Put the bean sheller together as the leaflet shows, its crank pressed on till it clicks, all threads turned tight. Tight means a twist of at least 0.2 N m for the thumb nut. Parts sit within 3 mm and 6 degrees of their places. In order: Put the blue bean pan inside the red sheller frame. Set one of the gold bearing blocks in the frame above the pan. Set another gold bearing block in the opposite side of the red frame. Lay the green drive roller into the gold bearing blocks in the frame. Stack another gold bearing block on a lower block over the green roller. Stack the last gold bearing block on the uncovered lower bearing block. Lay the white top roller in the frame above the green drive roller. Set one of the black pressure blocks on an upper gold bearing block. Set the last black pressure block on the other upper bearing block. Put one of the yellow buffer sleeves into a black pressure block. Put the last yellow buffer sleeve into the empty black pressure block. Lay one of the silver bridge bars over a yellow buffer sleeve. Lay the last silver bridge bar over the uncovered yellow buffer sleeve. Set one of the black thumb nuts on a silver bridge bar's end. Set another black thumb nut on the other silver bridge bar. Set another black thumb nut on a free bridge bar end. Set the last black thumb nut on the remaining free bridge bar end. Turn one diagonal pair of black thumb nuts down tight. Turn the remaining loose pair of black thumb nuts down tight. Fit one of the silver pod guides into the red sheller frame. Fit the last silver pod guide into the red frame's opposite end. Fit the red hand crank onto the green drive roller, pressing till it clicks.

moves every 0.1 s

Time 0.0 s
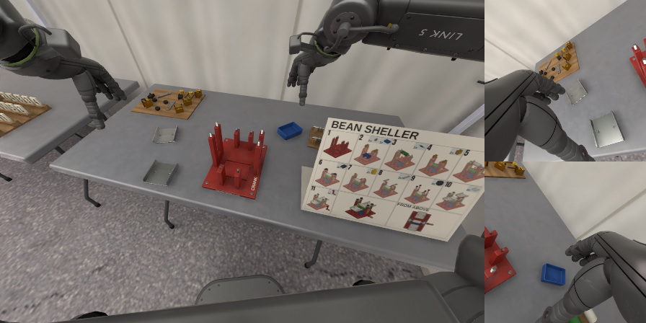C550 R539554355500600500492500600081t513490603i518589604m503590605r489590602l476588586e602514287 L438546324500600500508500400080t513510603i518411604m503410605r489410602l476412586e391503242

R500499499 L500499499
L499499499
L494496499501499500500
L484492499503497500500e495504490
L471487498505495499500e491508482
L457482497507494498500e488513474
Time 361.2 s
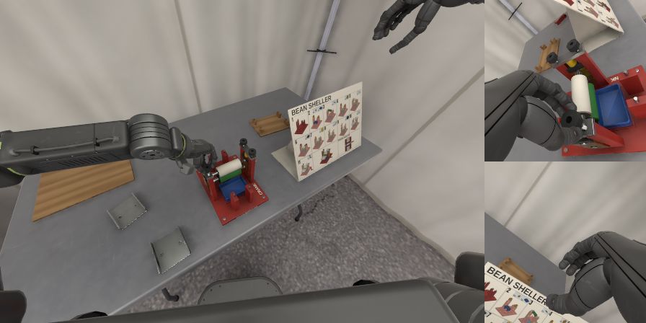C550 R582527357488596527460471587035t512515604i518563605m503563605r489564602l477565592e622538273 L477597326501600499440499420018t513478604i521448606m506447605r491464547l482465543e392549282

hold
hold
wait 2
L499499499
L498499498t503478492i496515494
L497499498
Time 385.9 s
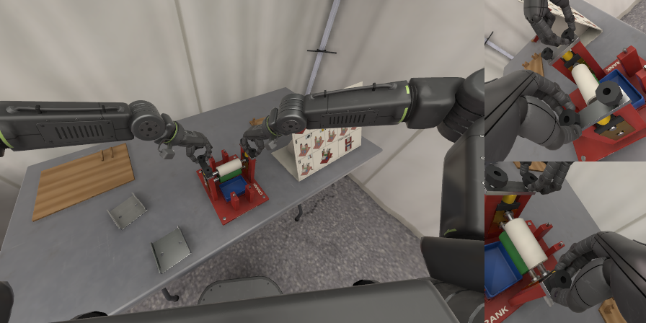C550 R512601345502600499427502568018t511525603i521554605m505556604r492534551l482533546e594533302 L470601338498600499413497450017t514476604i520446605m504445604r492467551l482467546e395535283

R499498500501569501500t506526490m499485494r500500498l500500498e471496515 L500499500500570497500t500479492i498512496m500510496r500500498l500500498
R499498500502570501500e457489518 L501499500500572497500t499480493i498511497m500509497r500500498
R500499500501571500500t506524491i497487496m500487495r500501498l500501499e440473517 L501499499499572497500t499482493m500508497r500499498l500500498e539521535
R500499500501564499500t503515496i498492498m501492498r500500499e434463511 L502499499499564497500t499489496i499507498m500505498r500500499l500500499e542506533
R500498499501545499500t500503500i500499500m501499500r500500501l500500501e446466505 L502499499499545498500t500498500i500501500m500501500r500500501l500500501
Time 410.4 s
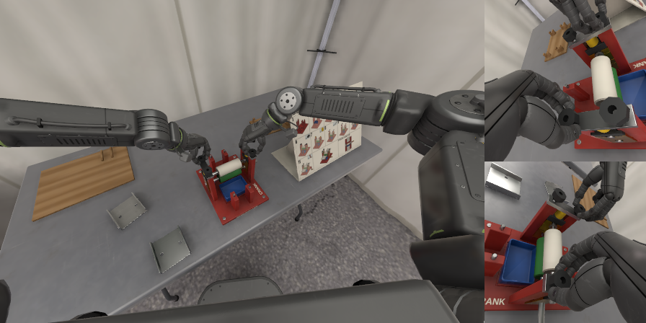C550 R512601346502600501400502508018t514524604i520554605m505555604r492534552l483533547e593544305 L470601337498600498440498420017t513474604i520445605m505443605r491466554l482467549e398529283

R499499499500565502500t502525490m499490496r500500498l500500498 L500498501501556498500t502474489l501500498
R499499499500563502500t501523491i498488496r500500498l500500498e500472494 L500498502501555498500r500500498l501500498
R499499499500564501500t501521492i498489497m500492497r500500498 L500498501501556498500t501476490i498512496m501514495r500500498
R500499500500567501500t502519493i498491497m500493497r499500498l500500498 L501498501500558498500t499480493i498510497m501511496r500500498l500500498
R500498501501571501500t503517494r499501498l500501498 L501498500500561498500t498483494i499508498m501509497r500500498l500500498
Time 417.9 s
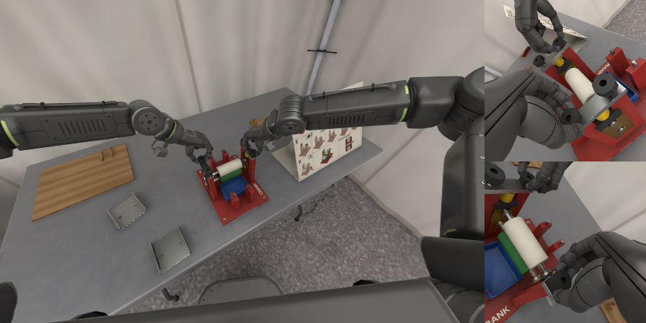C550 R512601345502600499429502570017t507525603i521554604m504554604r492533550l482533545e595533302 L470601338499600499406499465017t517476604i520445605m505446604r492466551l482467546e395536283

R500498500502570501500t510524491i497489497r500500498l500501498 L501499497500563499500t495478491i499512496m500509496r500500498l500500498
R500498500502574501500t512522492i497490497m500489496r500501498e458493520 L502499497500566499500t494479492r500500498e529528528
R500499500502576500500t513520493i497491497m500489496e439476519 L501499498500568499500t492480492i499510497r500499498l500499498e538517533
R500498500501569500500t508512497i499494499m500493498e431464514 L501499498500561498500t494489496i499505498m500506498r500500499l500499500e542503531
R500498499501549499500t503502500i500499500m500498500r500499501l500500501e443465506 L501498499500543499500t498498500i499500500m500501500r500500501l500500501
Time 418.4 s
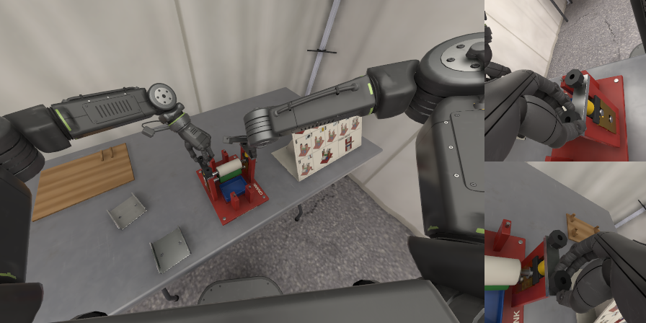C550 R512602345499600499516501599016t503526603i521553605m505555605r492534548l482534544e579527308 L470601337500600499412500548015t522474603i519446604m504447604r492466548l482466544e405546293

R501498499501528499500t503499501i501501500m499500500l500499501 L501498499500517500500t498502500i500499500m501498500e516490509
Rt504498501i500502500m500501500 L501498499501484501500i500498500m501497500
R500498499500505499500t505497500i500502499m500502499 L500499499501458501500t495503500i500497500m501497500
R500499499t503498500i500502500m500503500 L500500500500441501500t496503500i500497500m500497500e467482472
Rt504494500i499505500m500505500r500500501l500500501 L500499500500435500500t497504500i500497500m500496500
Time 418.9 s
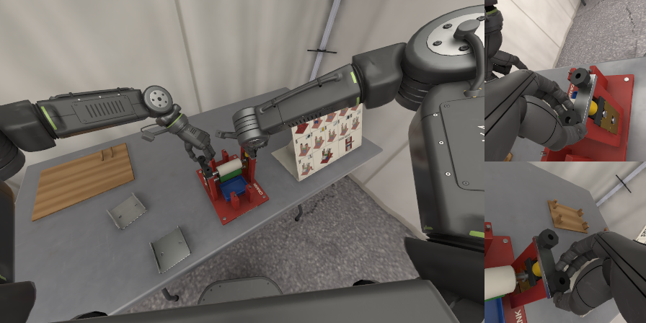C550 R512601345500600500532500595023t506521603i521557605m505558605r492533549l482533545e570522308 L470601338499600500401499516023t519478604i519442605m505443604r492466550l482467545e403542291

Rt505495501m500503500r500500502l500500502 L500499500500433500500t498504500m500498500e481462474
Rm501502500r500501504l500500503 L501498499501437499500t497503501i500498501m500498501r500500502l500500501
Rt503499501 L502498498501447499500t496502501l500500503
Rt502500500r500501503l500500502 L502498498501457498500t496501501i500498501m500498501e525440494
Rr500500502l501500503 L501498498501463499500t497500500r500500502l500500503e538439498
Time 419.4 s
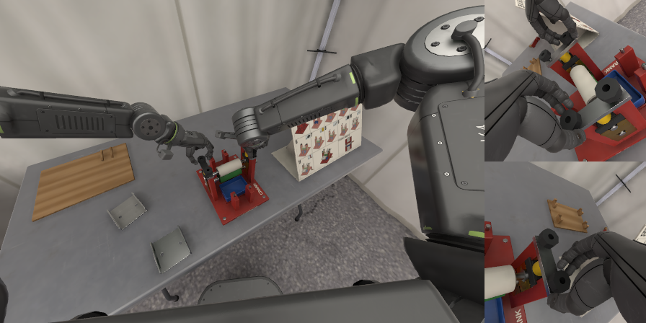C550 R512601345500600500532500595031t512517604i520561605m505561605r492534554l482533548e570522309 L470602338499600500418500443030t515482605i519440606m505440605r492466552l482467547e400524283

Rr500500502 L500499498500465499500t498500500e532455500
Rt501500500 L500499497499462500500r500500502e509490501
L501499498500458499500l500500501e487521503
L500498501501452499500t499496500i501506500m500505500r500500502l501500501e481542509
L499497503502444499500t499495500e491539515
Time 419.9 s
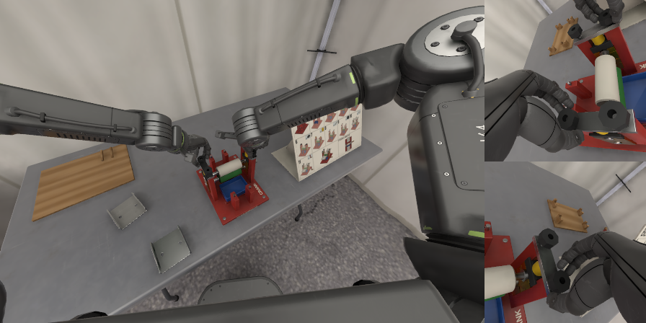C550 R512601345500600500532500595031t513517604i520561605m505561605r492534555l482533550e570522309 L470602337500600498460498408027t513481604i520442606m505440606r492466554l482467549e404519284

L499497502502445499500i500506500m500503500
L500498500502459500500t500496500i500502499m500499499
L501498499502485500500t501492498i499506498m500504498
L501499499501517500500t503480494i498511497m500510497r500500498l500500498
L500500499500543500500t504472488i498515495m500515495
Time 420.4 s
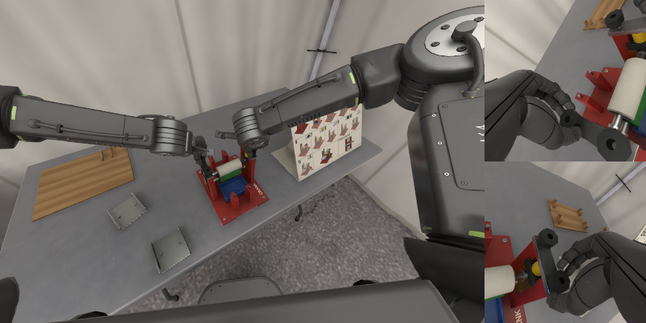C550 R512601345500600500532500595031t513517604i520561605m505561605r492534555l482533550e570522308 L470601338500600500489500401019t513477604i520446605m505445604r492466554l482467549e404526288

L500500499499558500500r500500497e475508481
L500500498500563500500t501472488i498516494l500500498
L502499499501562499500t496475489r500500498e485514491
L503499498501560499500t492477491m500510496r500500498l500500498
L503499498501560499500t489479492i498515496m500508497r500500498l500500498
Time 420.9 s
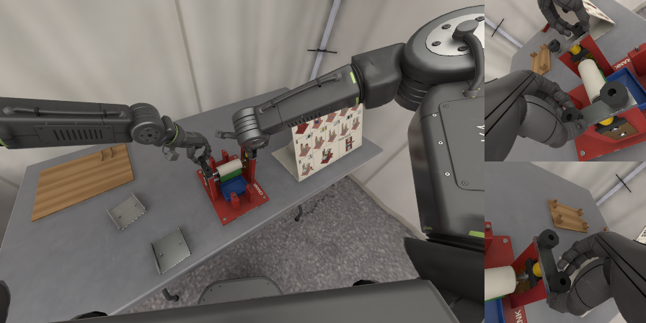C550 R512601345500600500532500595031t513517604i520561605m505561605r492534555l482533550e570522308 L470601338498600499420498440016t522475604i520444606m504448604r492466551l482467546e397530282

L503499497500564498500t487480493i499514496m501506498r499500498
L503498496500567498500t487484495i499512497m501503499r499500498l500499498
L504498495499569498500t487488496i499511497m502501499r500499498e522535527
L504498494499570498500t488493497i499510497m502498500l500499498e533526532
L505498492499569498500t494495498i499508498m501497500r500499499e543510535
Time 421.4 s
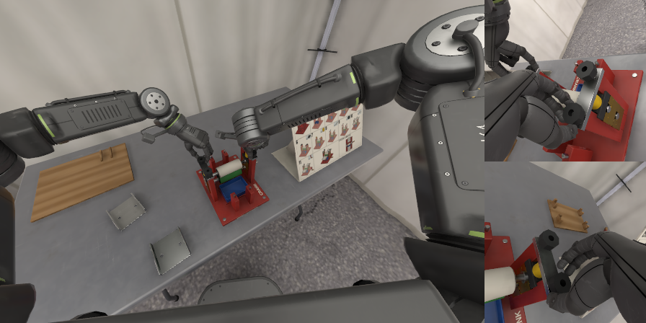C550 R512602345500600499532501595031t513517604i520561605m505561605r492534555l482533550e570522307 L470602338499600500403499524012t509471603i521442606m505451603r492466548l482466543e400545288

L504497490499555499500t505500501i500504500m500497501r499500500l501500500e538502528
L501497492499535499500t510502501i500499500m499500500r500501501l500500501e528493518
Li500496501m499501500r500501501
Lt509498499i500495500m499500499
L500500498t506498499i500496500m500499499
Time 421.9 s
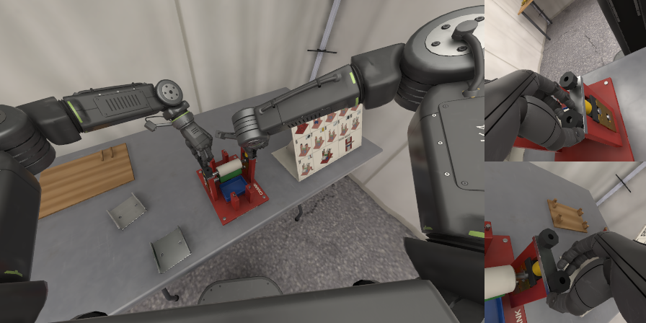C550 R512601345500600500532500595031t513517604i520561605m505561605r492534555l482533550e570522308 L470601338501600500420500560023t516480605i521440606m503447604r492467549l482466544e410544296

Lt504501500i500495500m500496500
Lt500503500i500497500m501492501r500500503l500500501
Lt496504500i500499499m502492501l501502503
L501500499500492500500t495502500i499501499m502495501r500501503
L501500499500473500500i499502499m501499500r500500502l501501503
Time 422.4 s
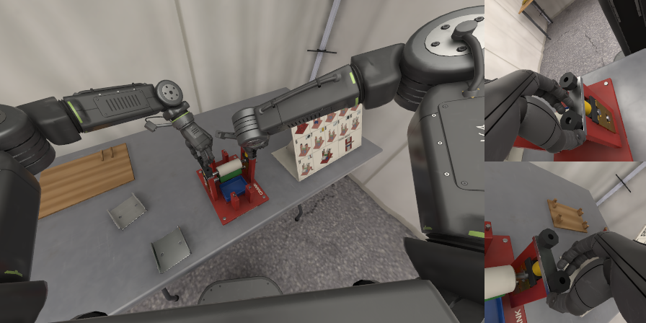C550 R512601345500600500532500595031t513517604i520561605m505561605r492534555l482533550e570522308 L470601338500600499418500557032t514483604i520438605m505438605r492467552l482467547e410544296

L500499499500454500500r500500502e471492479
L500499499500440500500t499500500i500501500
L500498499501435500500r500500502l500500502e469476470
L500498499501433500500e480463473
L501498499501436499500
